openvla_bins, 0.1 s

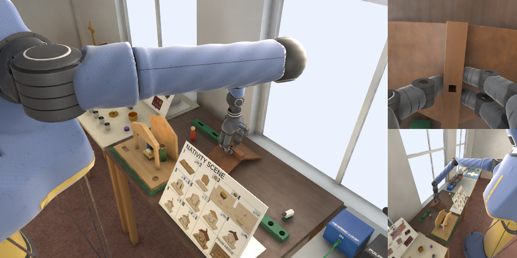R 175 83 1481, 1 80 60, -80 37 -48, 16, tips 0 -20 176, 15 19 178, -15 19 178. Base. Camera 1048, -1 -80 -60

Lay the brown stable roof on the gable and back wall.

128 124 125 128 128 128 2 128 128 128 128 128 128 128 128 128 128 128 128
